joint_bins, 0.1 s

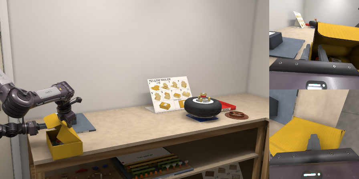R joints 35 35 -54 94 -59 -30 98, 491 -54 150, 24 41 -88, 34 -88 -32, 0. L joints -2 18 -77 74 79 3 36, 407 91 116, 100 3 -3, 3 -100 3, 24. Torso joints 934. Base. Camera 194 -1441 664, 44 87 -22, 89 -45 1

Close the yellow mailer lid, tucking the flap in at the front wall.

128 128 128 127 129 128 127 0 115 131 135 149 121 129 110 56 129 128 128 128
